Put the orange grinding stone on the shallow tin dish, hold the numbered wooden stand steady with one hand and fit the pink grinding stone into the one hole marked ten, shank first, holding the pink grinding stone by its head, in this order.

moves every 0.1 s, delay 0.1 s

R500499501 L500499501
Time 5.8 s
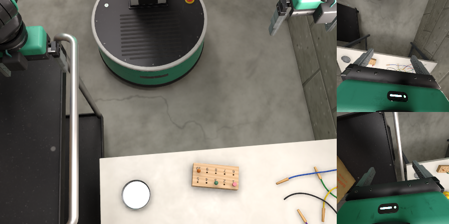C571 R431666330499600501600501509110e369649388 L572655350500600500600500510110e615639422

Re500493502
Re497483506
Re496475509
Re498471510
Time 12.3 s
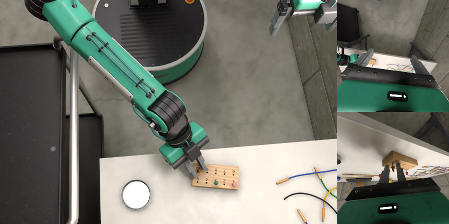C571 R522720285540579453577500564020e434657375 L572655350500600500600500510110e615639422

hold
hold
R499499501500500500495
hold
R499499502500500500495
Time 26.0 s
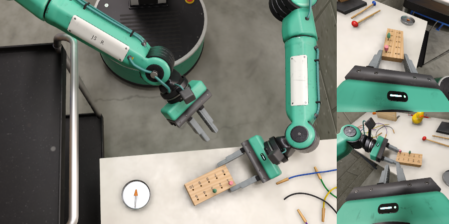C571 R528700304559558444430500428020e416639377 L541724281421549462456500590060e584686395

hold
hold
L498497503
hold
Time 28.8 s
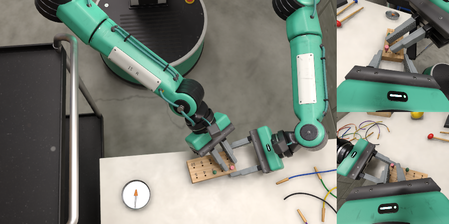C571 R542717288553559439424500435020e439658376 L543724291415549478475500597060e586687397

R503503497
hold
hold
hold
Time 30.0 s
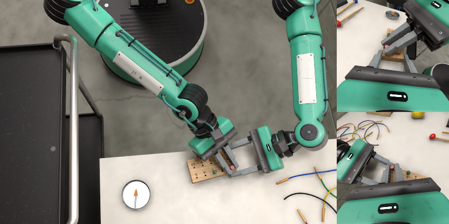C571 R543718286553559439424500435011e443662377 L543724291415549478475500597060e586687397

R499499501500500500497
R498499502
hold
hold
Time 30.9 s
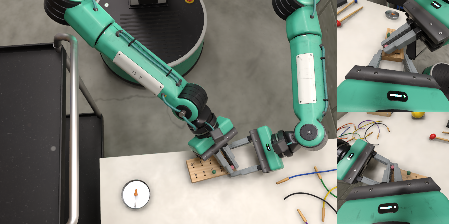C571 R544719286553558439425499434009e443662377 L542724291415549478475500597060e586687397

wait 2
R498492501
R498485501e502495501
R499479502e502491501
R496479502e499491500
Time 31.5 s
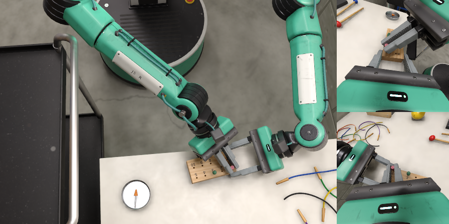C571 R543716286553559439425500434010e443660377 L543723291415548478475500597060e586687397

R481483502
R465490504
R455495504
R454498504e459490497
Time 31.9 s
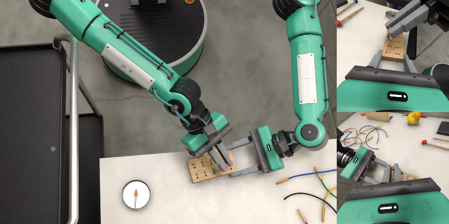C571 R536710286553558438424499435009e434653376 L543724291415549478475500597060e586687397

R463501504
R474503504
R487503502
hold
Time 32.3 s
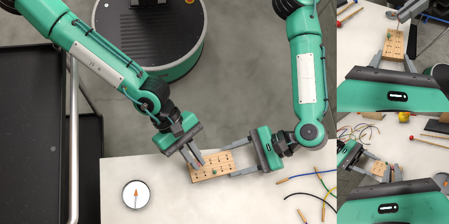C571 R520710287553558438425499434009e419649375 L543723291415549478475500597060e586687397

L499498502
hold
R499499502
R499501503
R500503503
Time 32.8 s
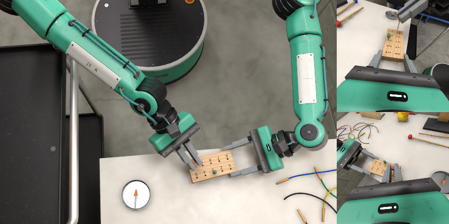C571 R519711287553559439424499434009e419650375 L543724291415549478475500597060e586687397

R500504503
R500504502
R499502502
hold
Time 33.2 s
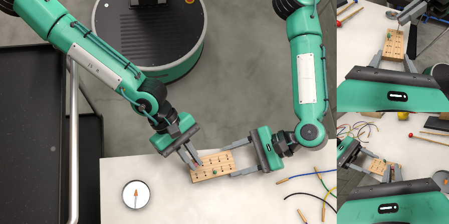C571 R520713287553559439425499434009e419651375 L543724291415549478475500597060e586687397

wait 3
R499500502
R499501502
R499502501
R499501501
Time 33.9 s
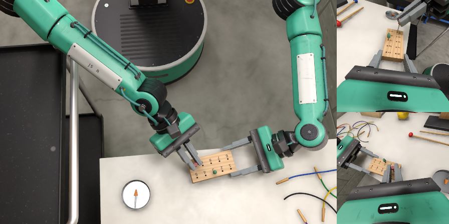C571 R520713287553559439425499434009e419651375 L543724291415549478475500597060e586687397

hold
R499500502
hold
hold
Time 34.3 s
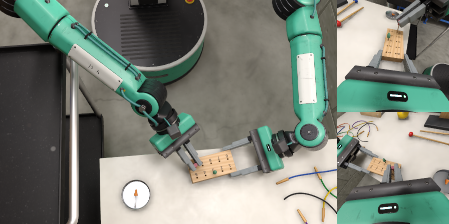C571 R520714287553559439425499434009e419652374 L543724291416549478475500597060e586687397

R500499501
R500499502
hold
R498499503
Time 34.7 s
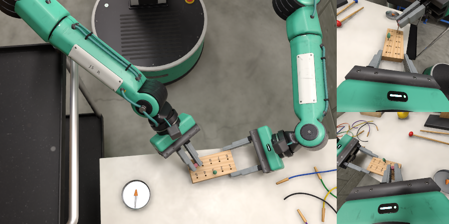C571 R520714287553559439424499434009e419652374 L543724291416549478474500597060e586687397

R498499502
hold
hold
hold
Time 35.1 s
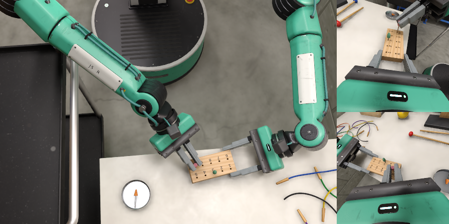C571 R520714287553559439425499434009e419652374 L543724291415549478475500597060e586687397

hold
hold
R499499502
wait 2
R499501502
R499504502
R499505502
R499505502
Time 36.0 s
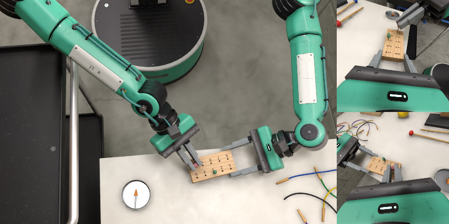C571 R520716287553559439425499434009e419652374 L543724291415549478475500597060e586687397

R499505502
R499505502
hold
L499498502499499501500
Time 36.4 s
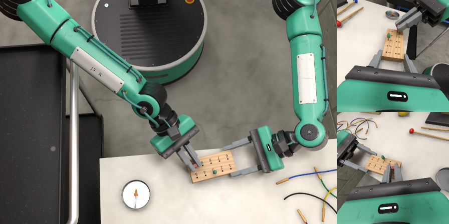C571 R520718287553559439424499434009e419654374 L543724291416549478475500597060e586687397

hold
L499498502500500501500
hold
hold
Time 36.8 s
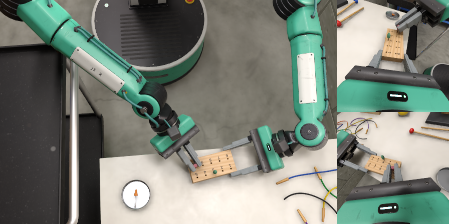C571 R520718287553559438424499434009e419654374 L543724292415548478474500597060e587687397

R499499502500500501510
R500499502500500501509
hold
L499498502
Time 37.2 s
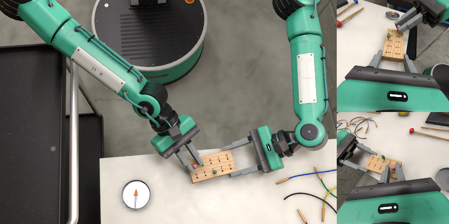C571 R520718287552559439425498434018e420654374 L543724291415548477474500597060e586687397

R498498502
R498494502
R499487502 L499498502500500499526
R497478505e498487502
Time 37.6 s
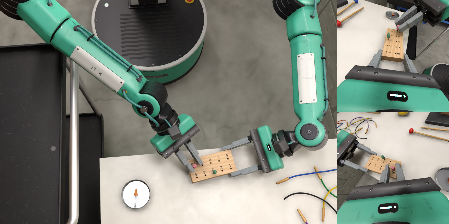C571 R520717287552559439424499434018e420653374 L543724291415548478474500597060e586687397

R494470509e493481503
R489464514e484475506
R486462518
R487468517
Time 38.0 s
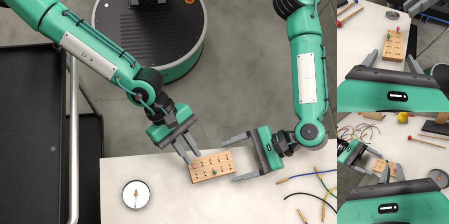C571 R517704291552559438424499435018e415644376 L543723291416549478474500597086e587687397

R490477513 L500498502
R495488507 L507495503
L516489505
L524481508e512489504
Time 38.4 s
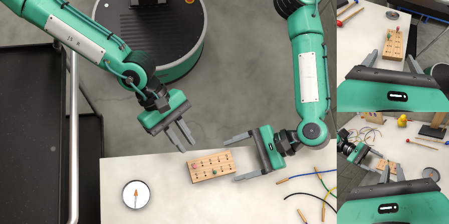C571 R513696295552559438424499435018e409637378 L545722292416549478474500597086e587686397

L527476509e513486505
L525472509
L519471507
L514476505
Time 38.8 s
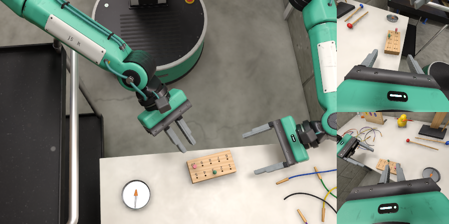C571 R513696295552559438424499435018e409637378 L556712295416549477474500597086e595681400

L509483504
L504491503
hold
hold
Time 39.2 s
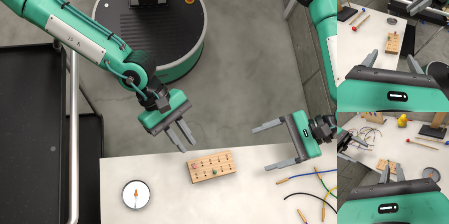C571 R514696295552559439424499435018e409637378 L560706296415548477474500597086e597678402

hold
hold
hold
L498499502
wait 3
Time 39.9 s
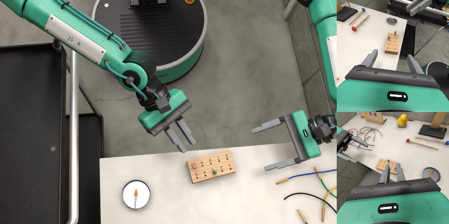C571 R513696295552559439424499435018e409637378 L559706296415548478474500597086e597678402

hold
hold
hold
hold
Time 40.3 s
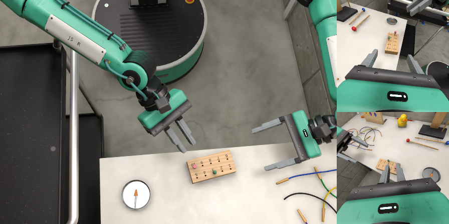C571 R513696295552559439424499435018e409637378 L559706296415548478474500597086e597678402

hold
hold
hold
hold
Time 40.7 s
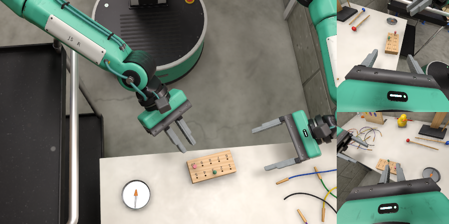C571 R513696295552559439424499435018e409637378 L559706296415548478474500597086e597678402

done
